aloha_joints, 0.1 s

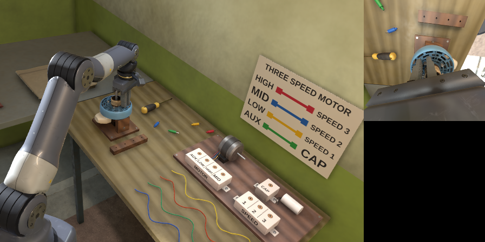R joints 9 50 47 -1 82 98, 646 -92 129, 1 -1 -100, -96 29 -1, 13. Torso joints 411. Base. Camera -387 -394 869, 80 5 -60, 17 -98 14
[0.154, 0.872, 0.820, -0.009, 1.436, 1.714, 0.12, 0.411, 0.000, 0.000, 0.000]

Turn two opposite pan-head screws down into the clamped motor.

[0.154, 0.856, 0.803, -0.011, 1.461, 1.627, 0.49, 0.411, 0.000, 0.000, 0.000]
